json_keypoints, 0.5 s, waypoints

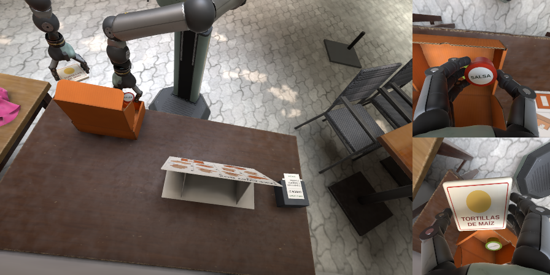R 547 -335 139, 7 -1 -100, -90 42 -6, 106, tips 0 -65 145, 23 58 147, 0 58 147, -23 58 146. L 552 -38 137, 9 2 -100, -27 96 0, 50, tips 0 34 145, 23 -28 146, 0 -34 146, -23 -25 146. Base. Camera 999 395 883, -49 -4 -87, -36 92 16
{"right": {"points": [538.7, -334.6, 258.3, 603.5, -362.1, 142.4, 489.6, -308.9, 134.6], "thumb": [0.0, -65.2, 145.4], "index": [23.0, 58.3, 146.8], "middle": [0.0, 58.4, 146.9], "ring": [-23.0, 58.3, 146.4]}, "left": {"points": [541.5, -40.7, 256.0, 543.0, -4.3, 136.4, 561.8, -71.8, 136.6], "thumb": [0.0, 33.8, 144.5], "index": [23.0, -27.8, 145.9], "middle": [0.0, -34.1, 146.5], "ring": [-23.0, -25.3, 145.8]}, "base": [0.0, 0.0, 0.000]}

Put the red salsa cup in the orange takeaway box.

{"right": {"points": [538.6, -333.7, 258.6, 596.6, -358.2, 142.4, 496.2, -311.3, 135.4], "thumb": [0.0, -54.2, 147.4], "index": [23.0, 52.9, 147.0], "middle": [0.0, 52.9, 147.0], "ring": [-23.0, 52.4, 147.3]}, "left": {"points": [557.0, -65.0, 248.1, 559.7, -37.3, 128.2, 574.7, -90.5, 129.0], "thumb": [0.0, 25.4, 143.0], "index": [23.0, -26.5, 145.7], "middle": [0.0, -23.6, 144.7], "ring": [-23.0, -21.5, 145.0]}, "base": [0.0, -0.1, 0.000]}
